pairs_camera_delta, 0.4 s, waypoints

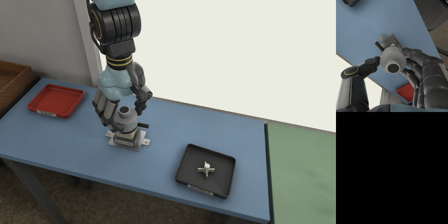R -121 8 681, -5 70 72, -82 38 -43, 63, tips 0 -41 175, 30 34 177, 0 45 178, -30 33 177. Camera 605, 5 -70 -72

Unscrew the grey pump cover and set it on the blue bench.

position x=-2 y=+0 z=+0 rotation rx=+2.9 ry=-37.2 rz=-38.5 grip=-15 thumb thumb_x=+0 thumb_y=+25 thumb_z=-6 index index_x=+0 index_y=-8 index_z=-1 middle middle_x=+0 middle_y=-21 middle_z=-3 ring ring_x=+0 ring_y=-7 ring_z=-1
